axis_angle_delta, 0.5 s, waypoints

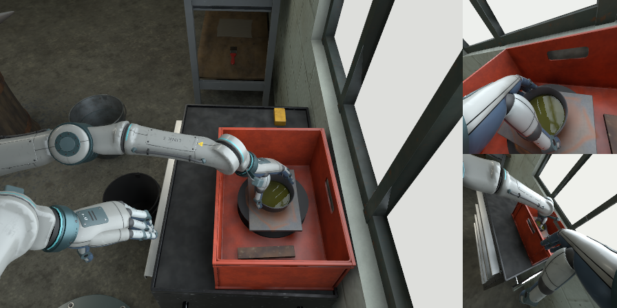R 427 -71 280, 0 0 -100, 94 33 0, 93, tips 15 -10 122, 21 103 119, 4 105 123, -13 105 119, -28 101 98. L 804 53 83, 13 -29 -95, -92 -40 0, 93, tips 15 10 121, 21 -108 117, 4 -104 123, -12 -102 119, -28 -98 101. Camera 550 -383 844, 18 61 -77, 96 -28 0

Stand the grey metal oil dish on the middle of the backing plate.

right position: 0.0 0.0 0.0
left position: 0.0 0.1 -0.7; rotation: -0.30 -0.91 0.27 0.2; gripper: 8.6; thumb: -0.3 -1.5 0.1; index: -0.3 1.7 0.4; middle: 0.1 1.6 0.2; ring: 0.1 0.4 0.1; little: 0.0 0.0 0.0
